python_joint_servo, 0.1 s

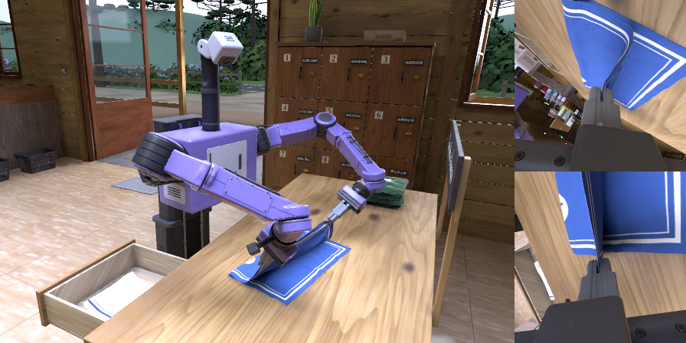R joints 119 37 44 95 -7 -97 -24, 427 -177 896, -52 20 -83, 85 0 -53, 2. L joints 116 57 42 96 4 -87 125, 435 205 899, -38 -69 -62, 91 -15 -39, 2. Torso joints 694. Base. Camera 935 -878 1414, -58 76 -29, 79 62 2
right.servo_j([2.084, 0.646, 0.767, 1.654, -0.116, -1.695, -0.425])
right.gripper.move(0.002)
left.servo_j([2.031, 0.986, 0.737, 1.673, 0.065, -1.524, 2.183])
left.gripper.move(0.002)
torso.move(0.694)
base.move(0.000, 0.000, 0.000)

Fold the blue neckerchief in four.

right.servo_j([1.982, 0.580, 0.771, 1.509, -0.093, -1.718, -0.481])
right.gripper.move(0.000)
left.servo_j([1.920, 0.870, 0.757, 1.516, 0.129, -1.556, 2.135])
left.gripper.move(0.000)
